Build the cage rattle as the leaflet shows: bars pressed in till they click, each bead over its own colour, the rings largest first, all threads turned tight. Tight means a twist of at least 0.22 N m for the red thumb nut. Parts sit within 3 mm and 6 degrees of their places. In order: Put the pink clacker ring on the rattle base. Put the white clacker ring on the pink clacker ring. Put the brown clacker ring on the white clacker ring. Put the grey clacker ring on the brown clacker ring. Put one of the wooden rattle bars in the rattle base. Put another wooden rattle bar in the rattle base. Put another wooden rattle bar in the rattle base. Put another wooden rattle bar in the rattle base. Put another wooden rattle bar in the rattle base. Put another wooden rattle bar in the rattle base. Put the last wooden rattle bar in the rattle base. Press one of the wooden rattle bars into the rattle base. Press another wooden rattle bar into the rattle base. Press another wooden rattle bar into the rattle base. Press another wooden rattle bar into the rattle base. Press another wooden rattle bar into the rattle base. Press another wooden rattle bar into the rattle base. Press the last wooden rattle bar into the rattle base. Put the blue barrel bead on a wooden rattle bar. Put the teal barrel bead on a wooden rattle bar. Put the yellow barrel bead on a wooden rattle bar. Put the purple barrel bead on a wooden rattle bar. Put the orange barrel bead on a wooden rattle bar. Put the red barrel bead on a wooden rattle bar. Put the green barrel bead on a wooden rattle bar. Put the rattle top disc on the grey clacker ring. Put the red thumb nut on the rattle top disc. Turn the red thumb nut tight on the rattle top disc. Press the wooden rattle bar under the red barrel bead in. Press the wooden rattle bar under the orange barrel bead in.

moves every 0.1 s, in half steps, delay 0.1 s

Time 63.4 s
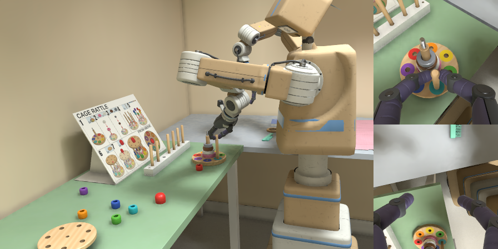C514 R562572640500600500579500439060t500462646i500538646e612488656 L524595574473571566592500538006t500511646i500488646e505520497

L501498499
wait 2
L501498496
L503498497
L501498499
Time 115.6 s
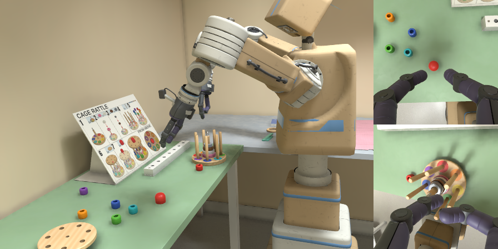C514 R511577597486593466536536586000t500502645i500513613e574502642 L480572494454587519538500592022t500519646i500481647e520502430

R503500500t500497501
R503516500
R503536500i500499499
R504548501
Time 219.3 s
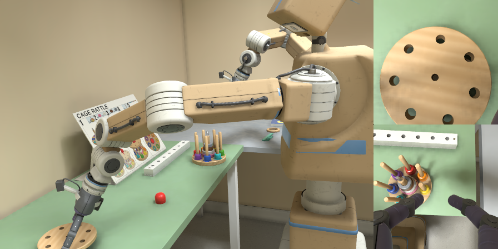C514 R534572599453587518538500593033t500475646i500525646e608502618 L416616441447585493487500599126t500591635i500409636e491531415

hold
Lt500490507i500511508
Lt500488508
Lt500488508i500512508
Lt500491505i500513505
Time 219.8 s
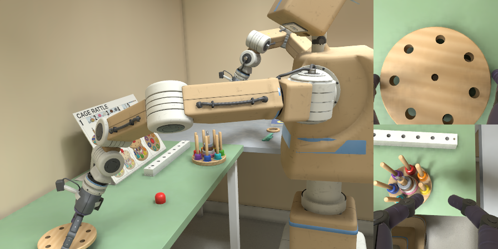C514 R534572599453587518538500593033t500475646i500525646e608502618 L416616441447585493487500599126t500580643i500419643e491531414

Li500501500
Lt500497501i500512505
Lt500489503i500525508
Lt500483505i500537509
L503498500t500482505i500534508
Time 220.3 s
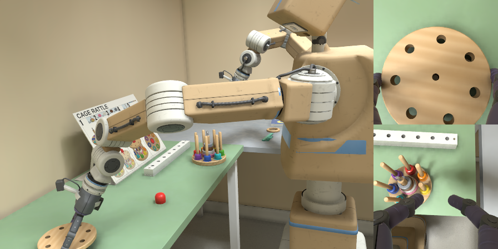C514 R534572599453587518538500593033t500475646i500525646e608502618 L416616441447585493487500599126t500578643i500423644e491531414

Lt500479506i500533508
hold
hold
hold
L514468506
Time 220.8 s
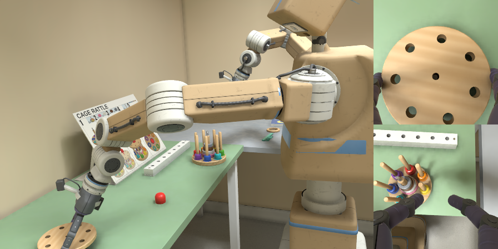C514 R534572599453587518538500593033t500475646i500525646e608502618 L416616441447585493487500599126t500577644i500423644e491531415

L529440519500502500500
L555436539500518497500
L577456556499532493500
L590470566499538493500
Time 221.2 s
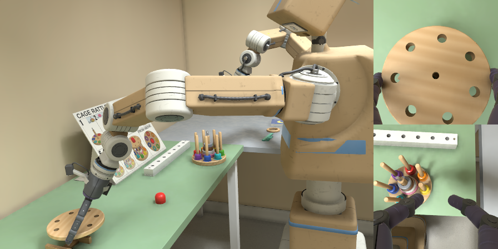C514 R534572599453587519538500593033t500475646i500525646e608502618 L426606449448586499499500600126t500578643i500423644e492523410

L594478568499538493500
L595482569499536493500
L594482571499536493500e501478516
L595482572499536493500e501476521
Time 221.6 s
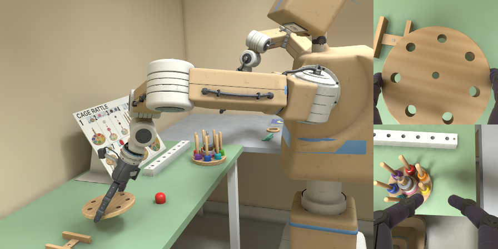C514 R534572599454587518538500593033t500475646i500525646e608502618 L445603464453588511525501597126t500578643i500423644e493518409

L591482568499534493500
L580484559500530494500
L562488546500524494500
L536492526
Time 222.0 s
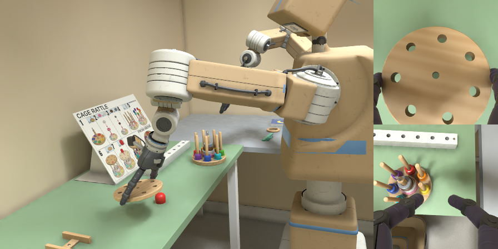C514 R534572599453587518538500593033t500475646i500525646e608502618 L462600476460589519545501589126t500578643i500423644e493515414

hold
L504496499
hold
B500499500
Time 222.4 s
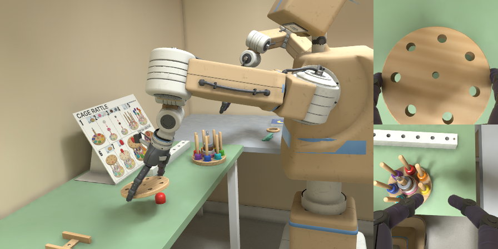C514 R534572599453587518538500593033t500475646i500525646e608502618 L463600478461590520546500589126t500578643i500423644e493515414

B502494500
Li500532508 B506484500
B510472499
B513460499
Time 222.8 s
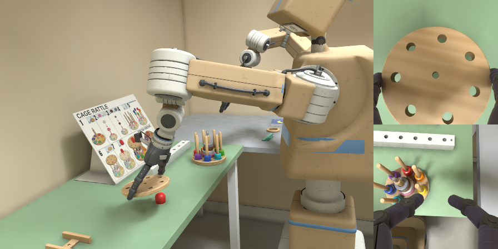C514 R534572605454587519538500593033t500475646i500525646e608502625 L464600483461590521546500589126t500578643i500423644e493515421

B517451499
B519444499
B521439498
B522436499
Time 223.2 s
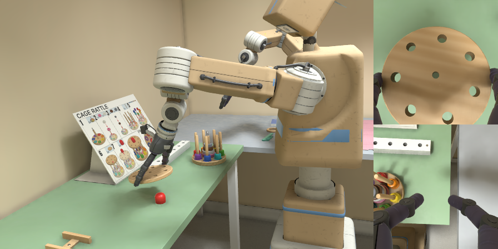C514 R537572630454587519538500592033t500475646i500525646e610502648 L465600508461590520546500589126t500578643i500423644e495515446

B521438499
B520440499
B519445498
B517452499
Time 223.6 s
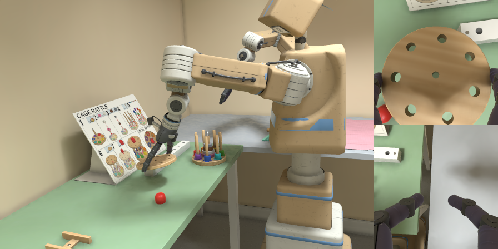C514 R539572657454587519538501592033t500475646i500525646e613502674 L467600535461590520547500588126t500578643i500423644e496515472

B513463499
B509474499
Lt500479507i500531508 B505486499
hold
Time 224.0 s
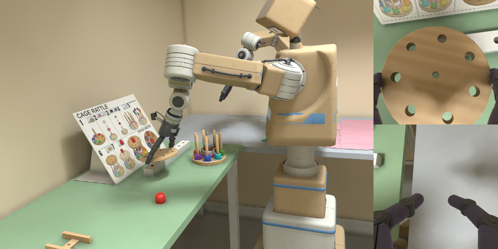C514 R540573669454587519539501592033t500475646i500525646e614502687 L468600548461590520547500588126t500578643i500423644e497515484

hold
hold
L501498501500502500500
hold
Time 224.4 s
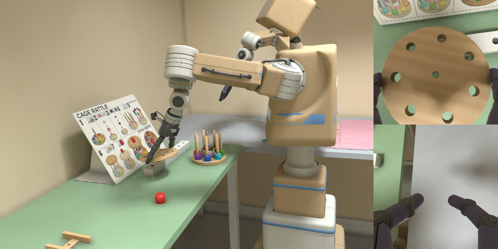C514 R540572669454587519539500592033t500475646i500525646e614502687 L468600548461590521547500588126t500578644i500423644e497515485

hold
hold
R495498469483526497500t500492500i500508500 L515464507
R488500436468554492500t500490500i500509500 L531434520500502500500
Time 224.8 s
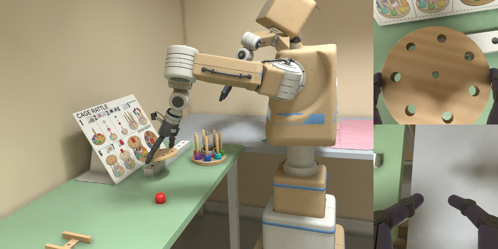C514 R540573667456588518545504589036t500473646i500526646e612501686 L469598549461590521548500588126t500578644i500423644e497513485

R483502413458574488500e412444444 L555428539501516501500
R480504408458582485500i500504500e412448435 L576442555503530503500
R480502405459590484500e410464434 L591454565506538506500
R482504404463592483500 L597466571507540504500
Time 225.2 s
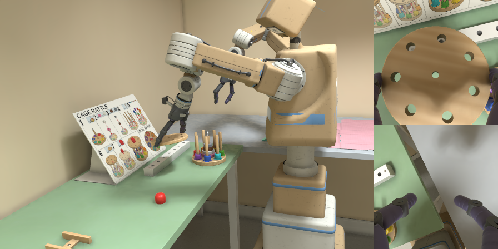C514 R536574649473596512586518547051t500466646i500534646e594491673 L483586559463588529562500578126t500578644i500423644e500505490

R482504404468594481500 L598474572506540503500
R481506406472592480500e423498432 L597480571504538504500
R481504412479586478500e433496428 L598486569504542504500
R485502425483574480500e443506438 L594496568506544503500
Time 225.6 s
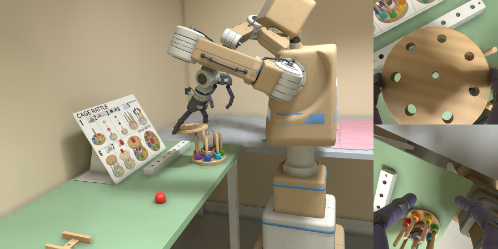C514 R532575629494600504598507481052t500466646i500534646e578489659 L503582575471586542582500557126t500578644i500423644e502502501

R492500455490544487500e466510468 L577516556504530501500t500478506i500530508
R497500483496518496500 L559530543504514501500
L534522523503504500500
L514508506
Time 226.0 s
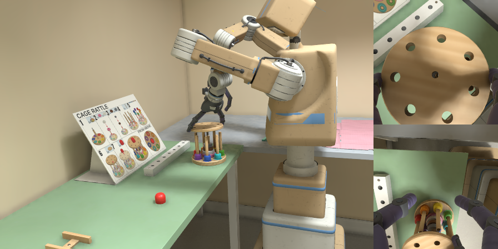C514 R531576623500600500592500462052t500466646i500534646e573490655 L515587584476585547589500545126t500577644i500422644e503504512

hold
L501498496500500500500
hold
L501498499
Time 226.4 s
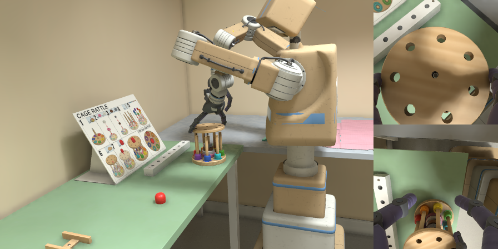C514 R531576623500600500593500462052t500466646i500534646e574490655 L515587584476585548589500545126t500577644i500422644e503505513

L501504499506496503500
L503510497511492503500
L504514499
L503512500
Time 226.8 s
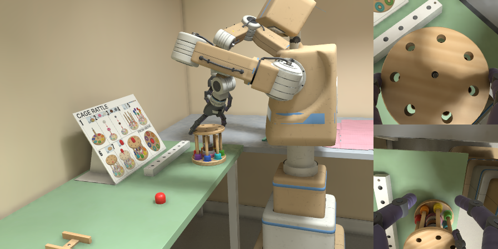C514 R531576623500600500593500462052t500466646i500534646e574490655 L515589584473582551588499548126t500577644i500422644e502507513

L501514499
L503514497
L503514497
L501512499
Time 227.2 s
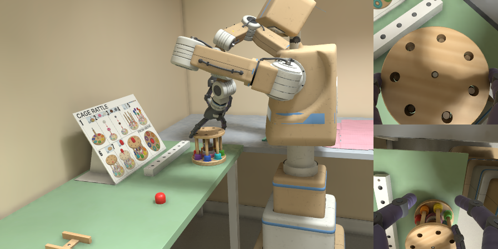C514 R531576623500600500593500462052t500466646i500534646e574490655 L515593584473582551588499548126t500577644i500422644e501510514

L501506499
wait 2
Lt500490504i500515506
Lt500501500i500500501
Lt500502500i500498499
Lt500503498i500497497
Lt500512492i500491493
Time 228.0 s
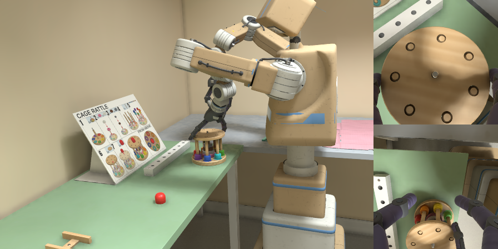C514 R531576623500600500593500462052t500466646i500534646e574490655 L515594584473582551588499548126t500580643i500419643e501511515

Lt500513490i500487490
Lt500508494i500493495
L503498500t500501499i500499499
Li500502502
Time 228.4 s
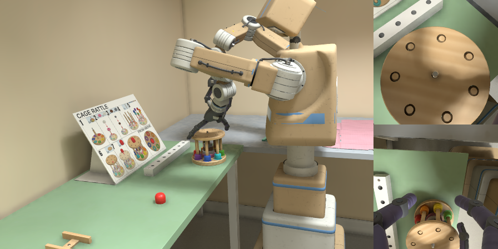C514 R531576623500600500593500462052t500466646i500534646e574490655 L515594584473582551588499548126t500592635i500409635e501511515

hold
Lt500499501
hold
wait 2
R524494530 L496466487e502474476
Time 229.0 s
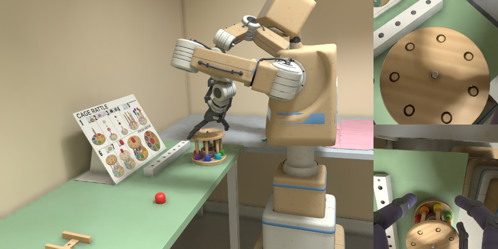C514 R531576623500600500593500462052t500466646i500534646e574490655 L515594584473582551588499548126t500590636i500411637e501511515

R547492566 L489438472500494497500t500494505i500507505e503452452
R567488591 L479450453502470479500t500487508i500513508e497464431
R575488603e588494571 L468482433505440459500t500486508i500513508
R576488607e597492559 L456508412504422449500t500488505i500513506
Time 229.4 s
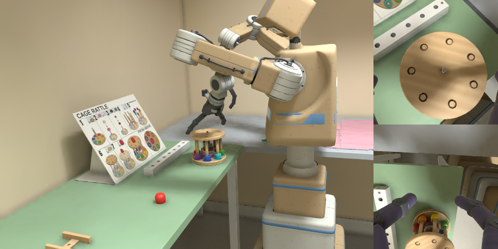C514 R541574638499600500593501462052t500466646i500534646e588490669 L512586577475584548580490560126t500581643i500419643e501504502

R576488607e598500555 L448522395502410445500t500492502i500512503
R568488596e586510545 L444528387502408448500t500495501i500510501
R556490577 L444530387499408453500t500497500i500512500
R535494544 L444530387496406456500t500495500i500511500
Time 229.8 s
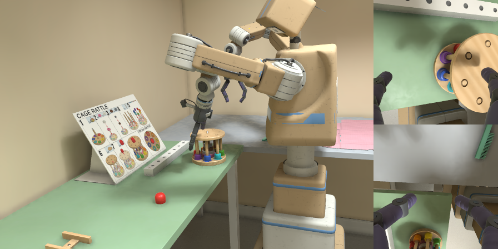C514 R555573659499600499593501462052t500466646i500534646e608491679 L501591555481591536520467592119t500570646i500434647e499510479

R514496517 L442530386493402459500t500490500i500511500
L442530386493402465500t500490500i500512500
L444530387492404469500t500491500i500512500e516518448
L444528387491400470500t500493500i500512500
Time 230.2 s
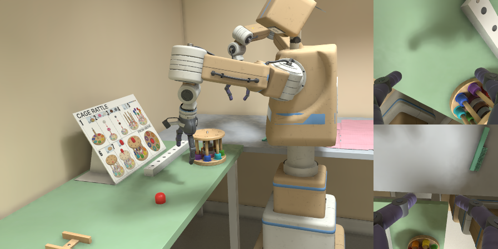C514 R558573663499600500593500462052t500466646i500534646e609492680 L489598531488597522446475580094t500559646i500449647e502516463

L445526392486402474500t500493500i500512500
L444530387485398479500t500492500i500512500
L446530393483402483500t500491500i500505500e501504496
L455522410485418487500t500491500i500505500e497498506
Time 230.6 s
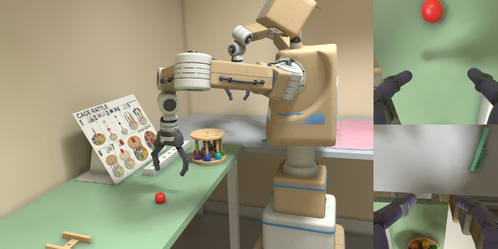C514 R558572663500600500593501462052t500466646i500534646e609492680 L477605507497600508403495524070t500549646i500463647e504519457

L464514434486440494500t500491500e494498511
L481508463490466498500t500491500
L494500489t500499499i500505499
L501496499t500493498i500513497
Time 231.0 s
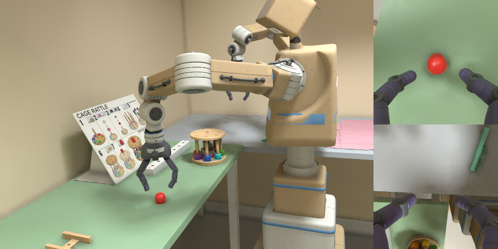C514 R558572663500600500593500462052t500466646i500534646e609492680 L471608495501600500401501487055t500538646i500466647e504519458

Lt500496499i500504499
Lt500497501i500495501
Lt500500501
hold
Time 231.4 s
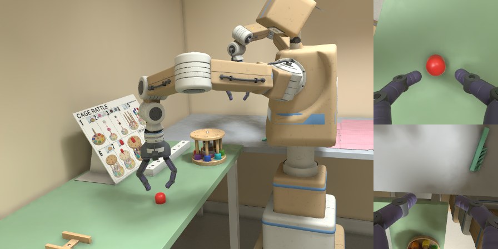C514 R558572663500600500593500462052t500466646i500534646e609492680 L471608495500600500401500487049t500534646i500469646e504519458

hold
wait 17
R504498501
hold
hold
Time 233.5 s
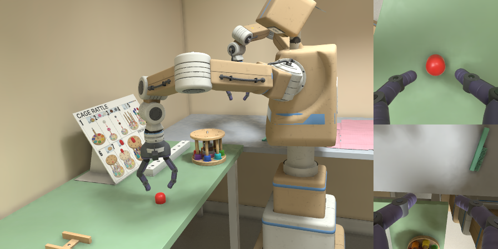C514 R558572663500600500593500462052t500466646i500534646e609492680 L471608495500600500401500487052t500534646i500466647e504519458

hold
L501514501
L503532503
L503540503
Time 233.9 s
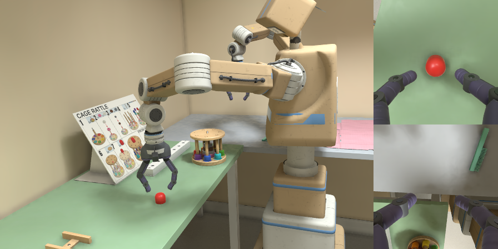C514 R558572663500600500593501462052t500466646i500534646e609492680 L471611496500600499401500487052t500534646i500466647e503521459

L503534500
L501522499
hold
L503498500
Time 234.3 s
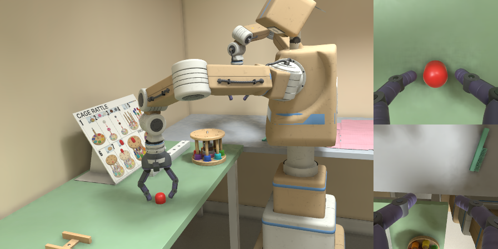C514 R558572663500600500593500462052t500466646i500534646e609492680 L471617496500600499401500487052t500534646i500466647e503523459

hold
Lt500494500i500506500
Lt500488500i500512500
Lt500488500i500512500
Lt500495500i500505500
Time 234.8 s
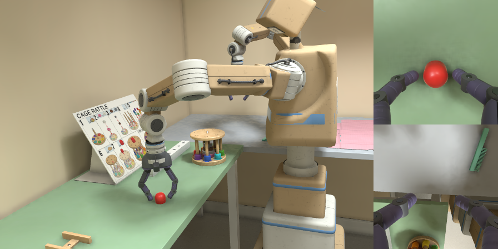C514 R558572663500600500593500462052t500466646i500534646e609492680 L471617496500600500401500487036t500526646i500473647e503523459

Lt500496499i500506498
Lt500493497i500512496
L504492501t500489496i500516494
L511462514i500515495
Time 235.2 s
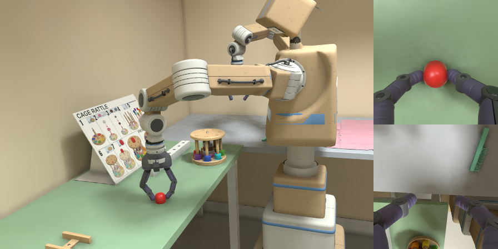C514 R558572663500600500593500462052t500466646i500534646e609492680 L471617496500600500401500487029t500523646i500477646e503523459

L518432533500494500500i500516495
L532428561500464500500e494456531
L545438587500432500500e488452551
R501498501 L554448604501420499500e485452571
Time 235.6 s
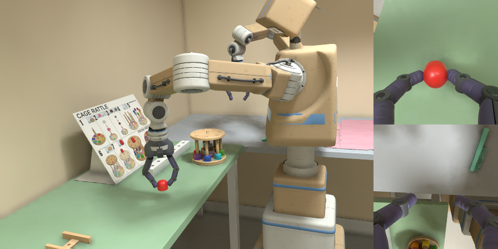C514 R558572663500600500593500462052t500466646i500534646e609492680 L475605505499600500404499471028t500523645i500477646e502515464

L555454608500424497500e485456579
L555458608500428497500e490454588
L558458608501428499500e494462592
L557458607501430499500e503462592
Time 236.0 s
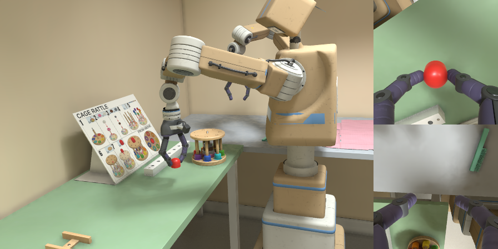C514 R558573663500600500593500462052t500466646i500534646e609492680 L486596527500600499433499425028t500523645i500478646e500506481

L556458610501428499500e509464598
L557458607501428499500e513472599
L557458607501430499500e523470598
L555458605501430499500e531474598
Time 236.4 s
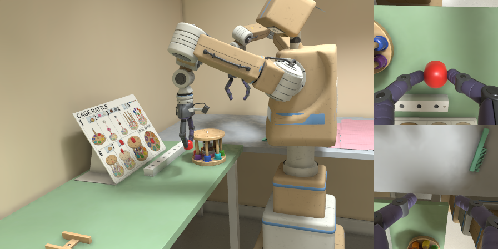C514 R558572664500600500593500462052t500466646i500534646e609492680 L498587550500600500479500402028t500523645i500478646e503498502

L555460605501426499500e537482598
L554464604503420500500e544484597
L554472604501418501500e547494597
L547496586503438500500e538512585
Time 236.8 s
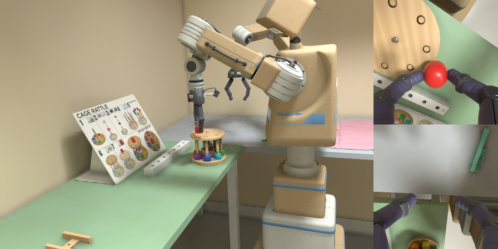C514 R558572664500600500593501462052t500466646i500534646e609492680 L509580573500600500533500406028t500523645i500478646e513495523

L536520563501466499500
L518518533501486499500
L506506509
hold
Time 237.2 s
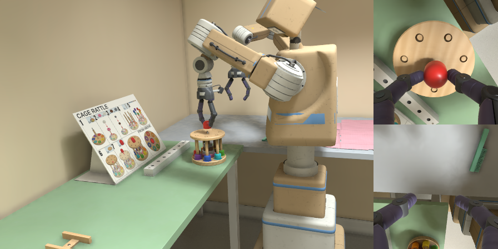C514 R558573664500600500593500462052t500466646i500534646e609492680 L515582585501600500554499416028t500523645i500478646e516498531

hold
hold
L501496499501500501500
L500502497501488501500t500488496i500517494
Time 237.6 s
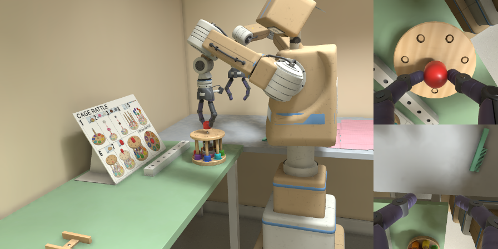C514 R558572664500600500593501462052t500466646i500534646e609492680 L515582585501600500554500416028t500523645i500478646e516498531

L500512497500466500500t500487496i500518494
L501518499500464500500
L501520499500484500500
L501516499501528501500
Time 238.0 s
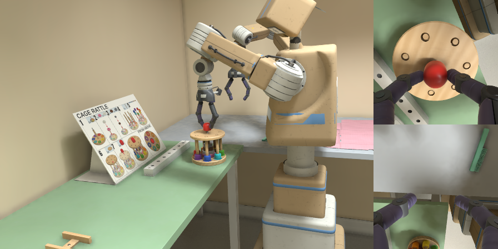C514 R558573664500600500593500462052t500466646i500534646e609492680 L515585585501600500568500427028t500522645i500477646e514501532

L501506496501576501500
L501504499500608500500e515480504
L501504499500618500500
L501504499500622500500
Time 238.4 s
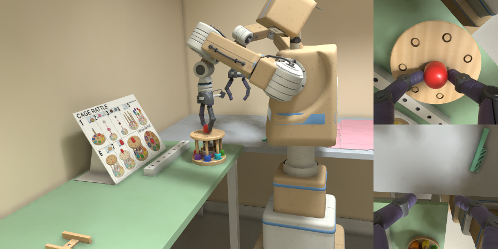C514 R558572664500600500593501462052t500466646i500534646e609492680 L515587585500600500520500402028t500522646i500478645e517498532

L501504499500622500500
L501502499500622500500
L501502499500624500500e523480506
L501504499501622499500
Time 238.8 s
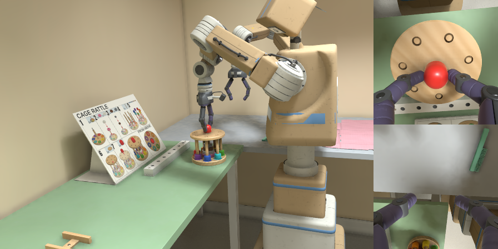C514 R558573664500600500593500462052t500466646i500534646e609492680 L515587585500600500439500421028t500523646i500478645e520494533

L501502499501622499500
L501502499500620500500
L503502500501620501500e504500507
L503502500501624501500e494508503
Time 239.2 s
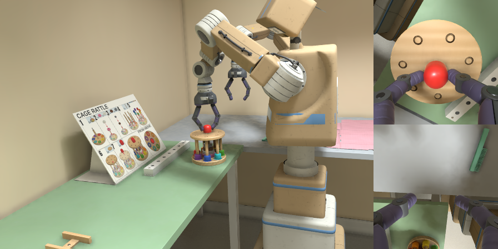C514 R558572664500600500593500462052t500466646i500534646e609492680 L515587585500600499400500495028t500523646i500478645e523491533

L501502499501620499500
L503502497500620500500e501502504
L503502497500622500500e499506504
L503502497500620500500e496508504
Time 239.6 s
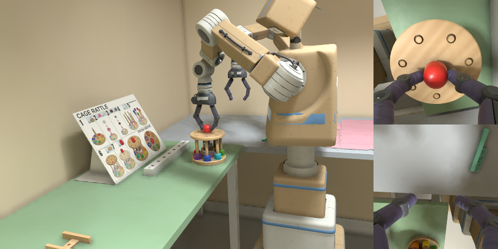C514 R558572664500600500593501462052t500466646i500534646e609492680 L515587585499600500432500573028t500523646i500478645e523491533

L503502497500620500500e499506504
L504502499500620500500
L504502499500622500500e500504503
L503502497500622500500e494508503
